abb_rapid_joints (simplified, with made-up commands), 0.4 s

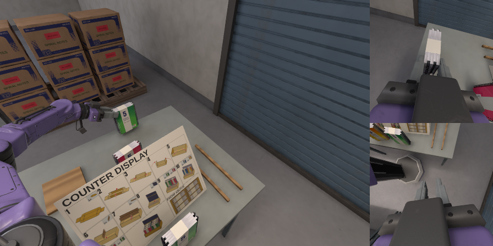R joints 153 62 55 105 -8 -105 -11, 433 -222 434, 4 42 -91, 100 -10 0, 22. L joints 81 83 77 57 1 -54 -74, 565 638 161, 80 -32 -51, -38 -93 0, 34. Torso joints 757. Base. Head 26 43. Camera 126 38 699, 66 32 -68, 44 -90 0
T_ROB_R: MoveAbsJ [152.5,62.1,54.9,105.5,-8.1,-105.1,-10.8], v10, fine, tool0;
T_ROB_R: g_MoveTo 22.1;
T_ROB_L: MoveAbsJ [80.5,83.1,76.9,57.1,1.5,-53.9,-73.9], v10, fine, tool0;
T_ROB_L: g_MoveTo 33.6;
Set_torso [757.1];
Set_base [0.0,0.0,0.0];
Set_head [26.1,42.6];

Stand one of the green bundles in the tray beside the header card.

T_ROB_R: MoveAbsJ [152.6,62.2,54.9,105.6,-8.2,-105.1,-10.8], v10, fine, tool0;
T_ROB_L: MoveAbsJ [94.7,87.0,81.9,64.4,-14.6,-75.4,-55.9], v300, fine, tool0;
T_ROB_L: g_MoveTo 23.5;
